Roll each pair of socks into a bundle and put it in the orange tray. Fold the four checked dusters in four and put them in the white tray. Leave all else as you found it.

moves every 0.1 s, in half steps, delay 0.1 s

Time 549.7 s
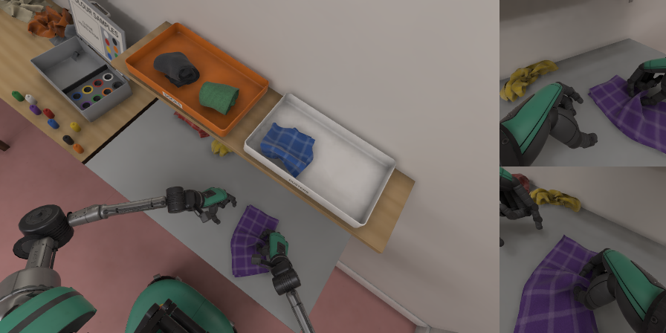C566 R538741282461591517542501591008t516531622i517564623m506543569r490540561l479540555e573682172 L507730307535588469434500425044t515494624i515413626m506456575r490460566l479461559e391689283

R497504492502518506500i499502501m500500497r500501498
Rt499498501m500501499l500501499
Rt499498501i499502501m500501501r499501501l500501501
R500506500500500500500t499497501m500500503r499501502l500500502
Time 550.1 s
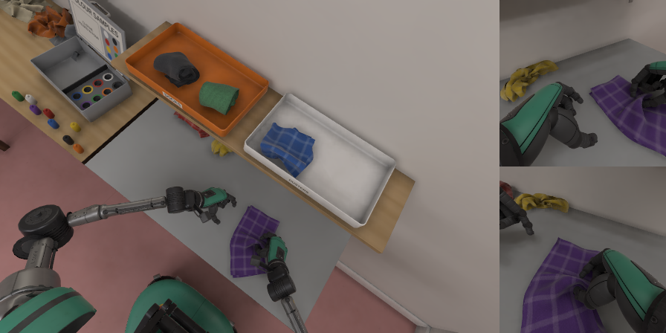C566 R538741281460588524553501585009t516530623i516565624m506544566r491541559l479540553e572685169 L507730306535588469434500425044t515494624i515413626m506456575r490460566l479461559e391689283

Rr500500503
Rm500500503l501499502
R499506498r500500502 L502500499t500498500i500501500
Rm500500502r500500502l500500502 L508500490499496498500t500497500i500502500
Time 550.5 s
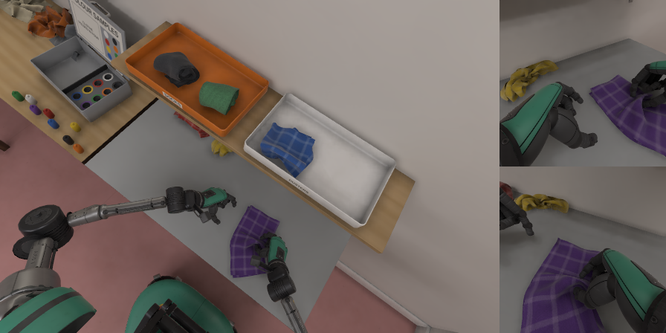C566 R538741281460588525553501585010t516530623i516565624m506544569r490541562l479540556e572685169 L507730306535588469434500425044t515494624i515413626m506456575r490460566l479461559e391689283

Rm500500502 L516502477498492497500t500488500i500511500m500500498r500500499l500499499
L523504462497488495500t500499500i500501500m500501500r500500501l501500500
Rr500500501 L527504455497484495500t501489499i501511499m500500498r500500499l500500499
Rm500500501 L530506452495484496500t500504500i500496500m500500501r500500501l500500501
